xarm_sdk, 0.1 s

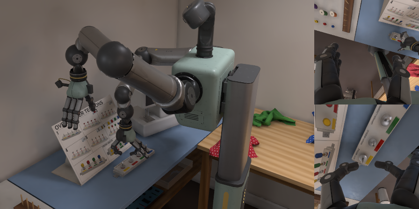R 389 47 84, 1 1 -100, -93 -36 -1, 35, tips 0 -27 129, 23 103 129, 0 26 130, -23 102 129. L 410 341 427, 0 0 -100, 0 -100 0, 126, tips 0 76 145, 23 -74 147, 0 -74 147, -23 -74 147. Base. Camera -312 1330 1047, 35 -83 -43, -92 -40 2
right.set_servo_cartesian([389.1, 47.0, 84.1, -179.5, 0.3, -69.0])
right.set_gripper_position(235)
right.move_thumb(0.0, -27.0, 128.7)
right.move_index(23.0, 102.5, 129.1)
right.move_middle(0.0, 25.5, 130.3)
right.move_ring(-23.0, 102.5, 129.3)
left.set_servo_cartesian([410.0, 341.4, 427.3, 179.9, 0.1, 0.0])
left.set_gripper_position(850)
left.move_thumb(0.0, 75.7, 144.9)
left.move_index(23.0, -74.0, 146.6)
left.move_middle(0.0, -74.0, 146.6)
left.move_ring(-23.0, -74.0, 146.6)
base.move(0.0, 0.0, 0.0)

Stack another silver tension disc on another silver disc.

right.set_servo_cartesian([377.6, -7.5, 102.0, -179.7, -0.3, -70.7])
right.set_gripper_position(238)
right.move_thumb(0.0, -27.2, 128.9)
right.move_index(23.0, 101.8, 129.5)
right.move_middle(0.0, 25.6, 130.3)
right.move_ring(-23.0, 102.4, 129.3)
left.set_servo_cartesian([409.9, 340.5, 427.5, 180.0, 0.1, 0.0])
base.move(-0.2, 0.0, 0.0)
